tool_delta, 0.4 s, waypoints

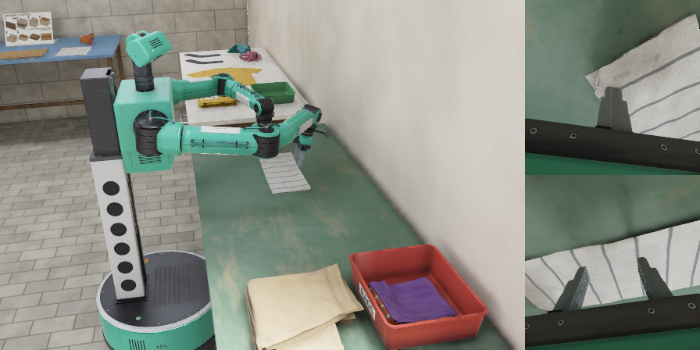R 125 911 1961, -25 97 -3, 10 -1 -100, 64. L -14 927 2110, 0 100 0, 85 0 -53, 0. Base. Camera 968, -1 45 89, 100 3 0

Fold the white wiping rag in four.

L499489519500500496500 B500500500
